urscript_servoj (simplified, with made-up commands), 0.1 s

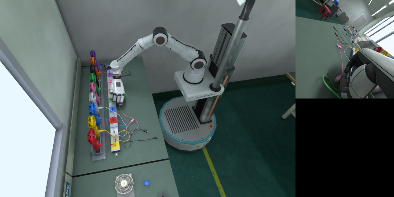R joints 14 49 84 -98 -77 55, 704 42 20, 26 23 -94, -4 97 23, 9, tips 24 45 155, 25 88 156, 9 62 106, -14 57 93, -31 55 84. Torso joints 479. Base. Camera 689 956 1137, -15 -62 -77, -97 25 -1
servoj([0.2403, 0.8545, 1.4678, -1.7032, -1.3514, 0.9685])
rq_move(238)
set_thumb([0.024, 0.045, 0.155])
set_index([0.025, 0.088, 0.156])
set_middle([0.009, 0.062, 0.106])
set_ring([-0.014, 0.057, 0.093])
set_little([-0.031, 0.055, 0.084])
set_torso([0.479])
set_base([0.000, 0.000, 0.0000])

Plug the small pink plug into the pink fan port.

servoj([0.2401, 0.8777, 1.4599, -1.7002, -1.3346, 0.9456])
set_thumb([0.024, 0.045, 0.154])
set_middle([0.008, 0.062, 0.106])
set_little([-0.030, 0.055, 0.085])
set_base([0.000, 0.000, -0.0001])
